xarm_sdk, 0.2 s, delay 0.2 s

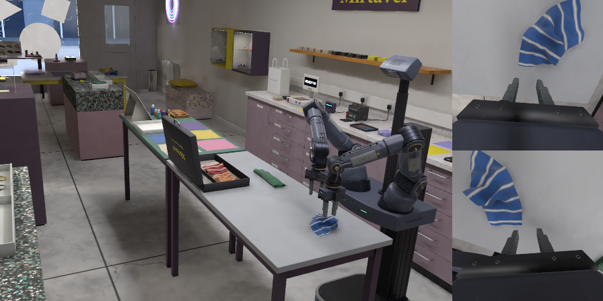R 420 -25 962, 0 0 -100, 50 -87 0, 38. L 502 180 962, 0 0 -100, -100 0 0, 37. Base. Camera 1681 1518 1774, -43 -85 -30, -90 44 4
right.set_servo_cartesian([420.5, -24.6, 962.1, 179.8, 0.1, 30.0])
right.set_gripper_position(295)
left.set_servo_cartesian([501.6, 180.1, 962.1, -179.8, 0.0, -90.1])
left.set_gripper_position(286)
base.move(0.0, 0.0, 0.0)

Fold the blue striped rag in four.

right.set_servo_cartesian([417.6, -17.5, 951.6, 180.1, -0.2, 29.0])
left.set_servo_cartesian([501.6, 175.8, 951.6, -179.7, -0.1, -90.1])
base.move(0.0, -0.1, 0.0)
